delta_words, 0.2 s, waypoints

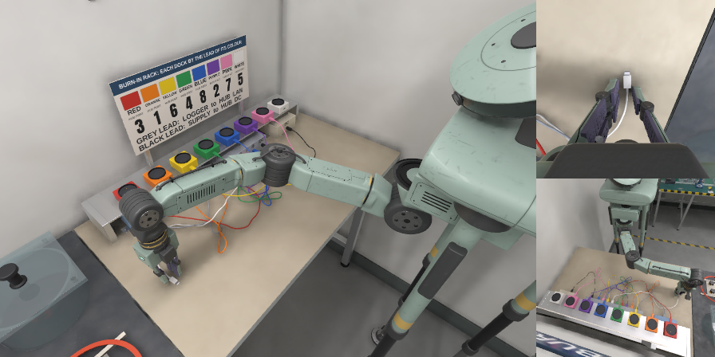R -265 708 417, 0 100 0, -57 0 -82, 22. Base. Camera 1582, 0 67 74, 100 1 0

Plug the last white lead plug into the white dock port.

R left 1 down 6 tipaway 0 B500500500
